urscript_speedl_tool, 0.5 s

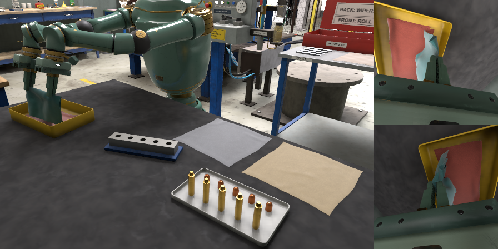R -624 352 1063, -18 94 -29, 52 34 79, 7. L -498 347 979, -18 94 -28, -52 -34 -78, 2. Base. Camera 486, 0 44 90, 100 0 0

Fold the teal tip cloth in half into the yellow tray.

speedl(in_tool([0.001, -0.009, -0.006, 0.01, -0.01, 0.00]), a=5) # right
rq_move(254) # right
speedl(in_tool([0.000, 0.010, -0.007, -0.02, 0.00, 0.00]), a=5) # left
rq_move(255) # left
set_base([0.000, 0.000, 0.000])
